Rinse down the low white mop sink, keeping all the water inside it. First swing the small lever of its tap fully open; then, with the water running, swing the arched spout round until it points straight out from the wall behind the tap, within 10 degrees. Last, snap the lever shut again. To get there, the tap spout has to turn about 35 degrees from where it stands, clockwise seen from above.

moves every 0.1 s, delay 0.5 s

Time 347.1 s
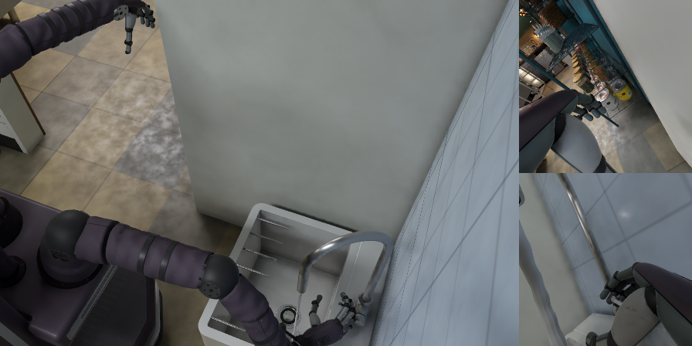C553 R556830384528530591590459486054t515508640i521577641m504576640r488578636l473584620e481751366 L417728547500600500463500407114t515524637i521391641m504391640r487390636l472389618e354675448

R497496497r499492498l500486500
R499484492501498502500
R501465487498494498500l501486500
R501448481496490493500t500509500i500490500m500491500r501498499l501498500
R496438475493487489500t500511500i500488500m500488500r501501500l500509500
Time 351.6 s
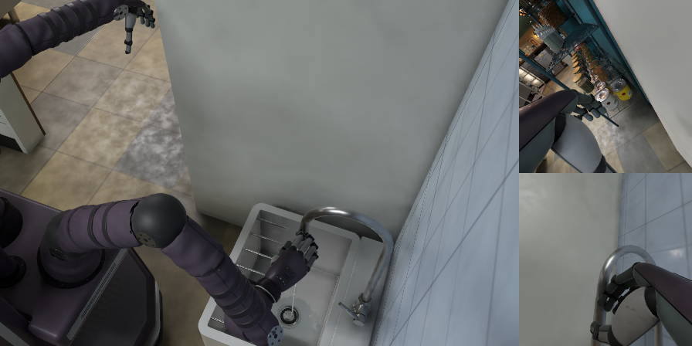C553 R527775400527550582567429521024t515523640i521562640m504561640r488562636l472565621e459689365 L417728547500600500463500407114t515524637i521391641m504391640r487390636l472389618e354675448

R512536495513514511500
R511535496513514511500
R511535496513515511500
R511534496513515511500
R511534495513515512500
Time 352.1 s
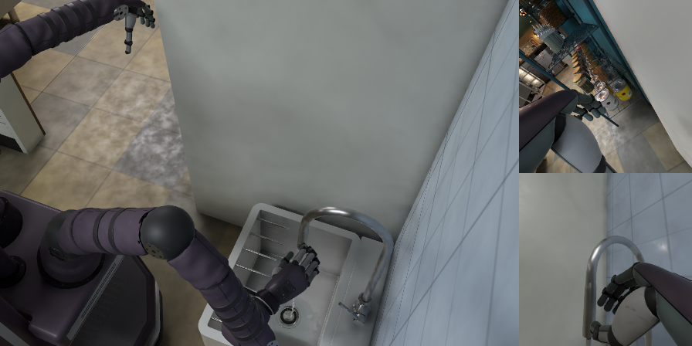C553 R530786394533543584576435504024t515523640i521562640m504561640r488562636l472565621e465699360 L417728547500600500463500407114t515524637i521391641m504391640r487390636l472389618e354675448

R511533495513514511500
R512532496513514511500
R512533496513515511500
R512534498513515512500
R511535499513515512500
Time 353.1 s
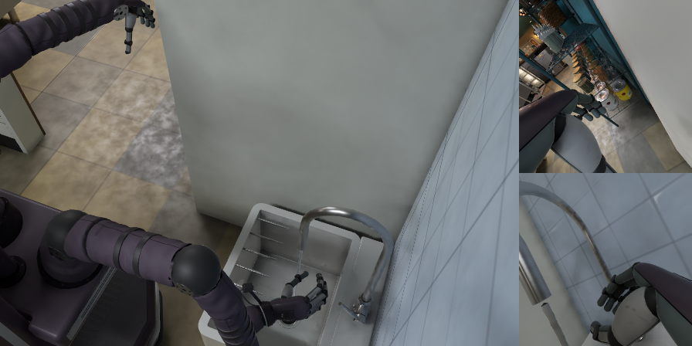C553 R542815391556526578582472450024t515523640i521562640m504561640r488562636l472565621e474723355 L417728547500600500463500407114t515524637i521391641m504391640r487390636l472389618e354675448

R524507493
R528493489501501501500
R529484488
R529481487
R531481487
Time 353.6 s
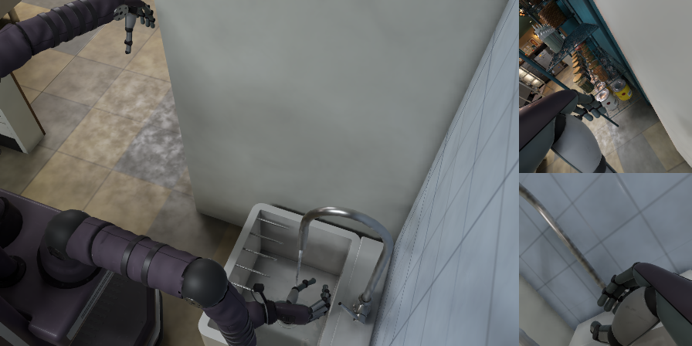C553 R548829392565523572576490435024t515523640i521562640m504561640r488562636l472565621e476736354 L417728547500600500463500407114t515524637i521391641m504391640r487390636l472389618e354675448

R529487489m500505502
R526491490m500506502
R520495492m500507502
R515497494
R509498496m500507502
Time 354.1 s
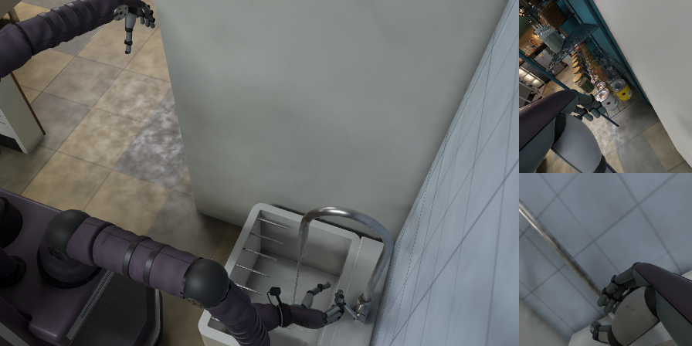C553 R560826387566523572575493434022t515523640i521562640m504558639r488562636l472565621e476733355 L417728547500600500463500407114t515524637i521391641m504391640r487390636l472389618e354675448

R505498498
Rm499510503
Rm499511503
Rm499513504
Rm499514504
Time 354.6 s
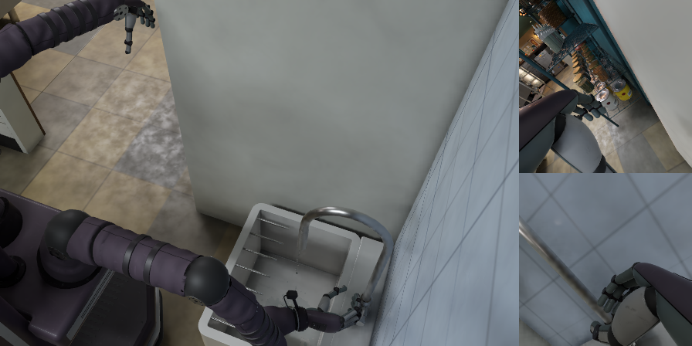C553 R568824384566523572574492434022t515523640i521562640m504558639r488562636l472565621e477734355 L417728547500600500463500407114t515524637i521391641m504391640r487390636l472389618e354675448

Rm499515504
R499498499m499515504
R492497498m499516504
R481493493499498499500t500489500i500511500m499524502r500511500l500510500
R469486486498497498500t500477500i500523500m499539498r500517501l501517501
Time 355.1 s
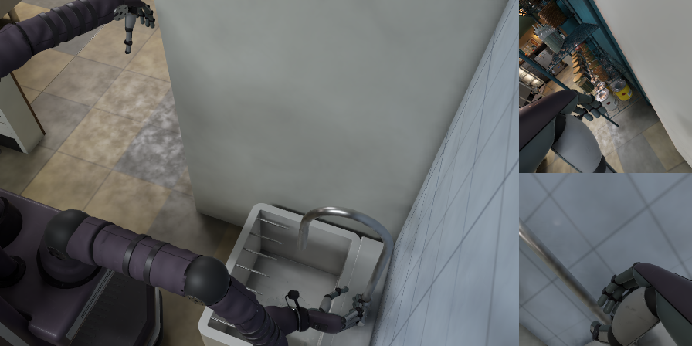C553 R569824384567523571574492433021t515523640i521562640m504556639r488562636l472565621e477734356 L417728547500600500463500407114t515524637i521391641m504391640r487390636l472389618e354675448

R462478479496495496500t500469500i500531500m499543495r500525501l500532500
R459471474494493495500t500471500i500534500m500538495r500530501l500535497
R460466471493491494500t500477498i500524500m501513500l499525496
R462462468492490494500t500486496m501498502r500518499e482468485
R465459467493490493500t500493498m501493503l500502499
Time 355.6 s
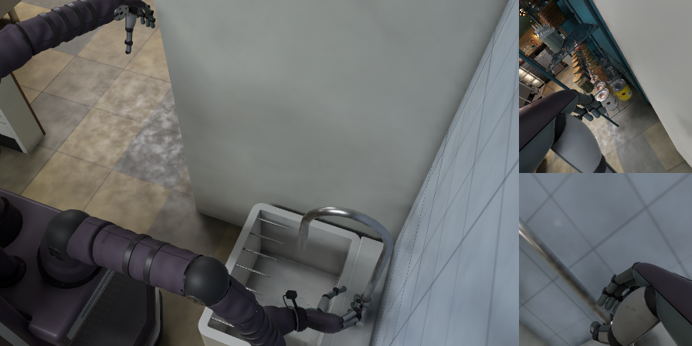C553 R565823383566523571574492433040t515516640i521569641m503574642r488569636l472571621e476731354 L418728547500600500462500407114t515524637i521391641m504391640r487390636l472389618e354675448

R468457466492490493500m500496501
R470457468493491493500
R473457470493492494500m500499500
R477462475495493495500
R483469480496494496500
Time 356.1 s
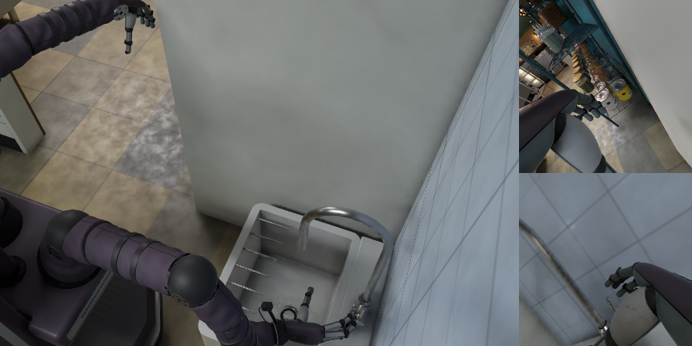C553 R547809370560526576580479444114t515476637i521609641m504611640r488609637l472611618e469717348 L417728547500600500463500407114t515524637i521391641m504391640r487390636l472389618e354675448

R489480487
R494489493
hold
hold
hold
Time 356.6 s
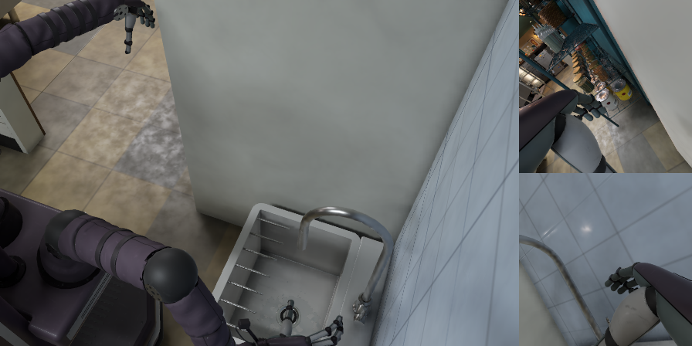C553 R536792359554529579583467455114t515475637i521609641m504609640r488610636l472611618e461705347 L417728547500600500463500407114t515524637i521391641m504391640r487390636l472389618e354675448

hold
hold
hold
hold
hold
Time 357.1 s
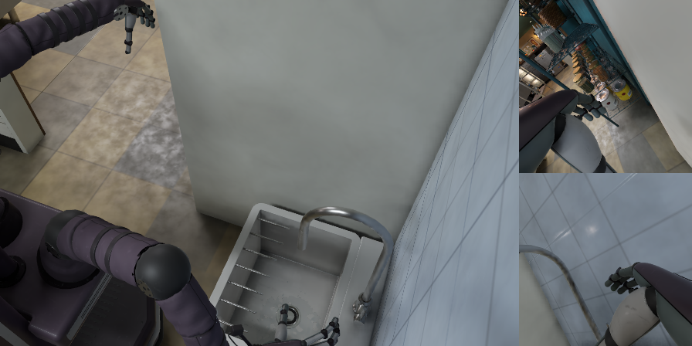C553 R535790357553529580584466457114t515475637i521609641m504609640r488610636l472611618e460703347 L417728547500600500463500407114t515524637i521391641m504391640r487390636l472389618e354675448

hold
hold
hold
hold
hold
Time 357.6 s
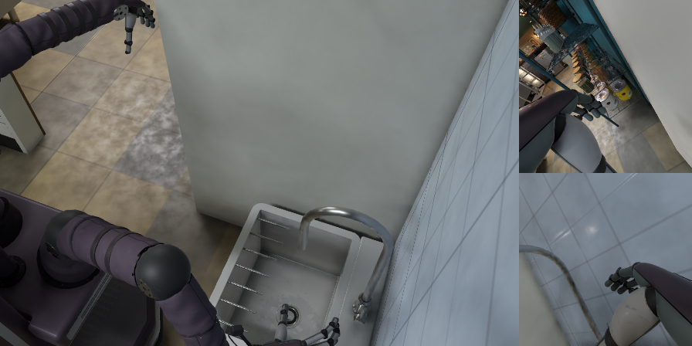C553 R535790357553529580584466457114t515475637i521609641m504609640r488610636l472611618e460704347 L417728547500600500463500407114t515524637i521391641m504391640r487390636l472389618e354675448

hold
hold
hold
hold
hold
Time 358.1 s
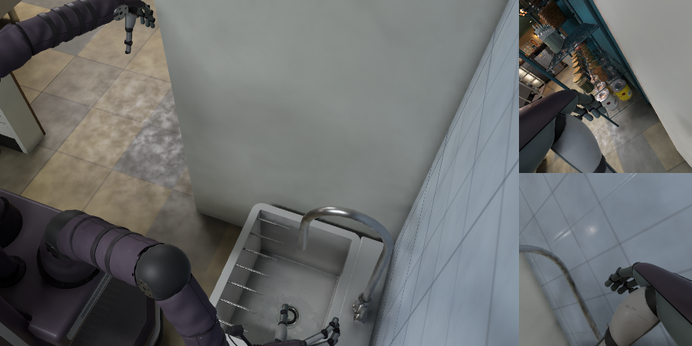C553 R535790357553529580584466457114t515475637i521609641m504609640r488610636l472611618e460704347 L417728547500600500463500407114t515524637i521391641m504391640r487390636l472389618e354675448

hold
hold
hold
hold
hold
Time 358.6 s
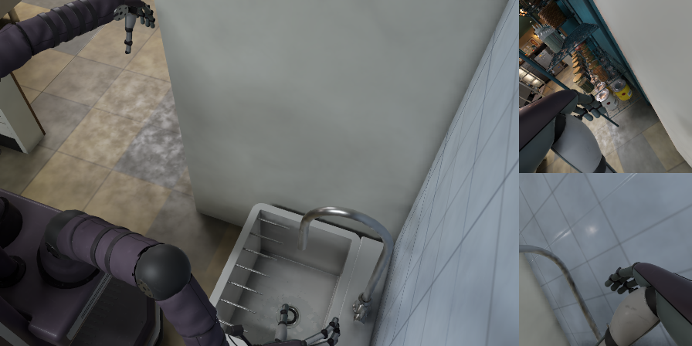C553 R535790357553529580584466457114t515475637i521609641m504609640r488610636l472611618e460704347 L417728547500600500463500407114t515524637i521391641m504391640r487390636l472389618e354675448

done
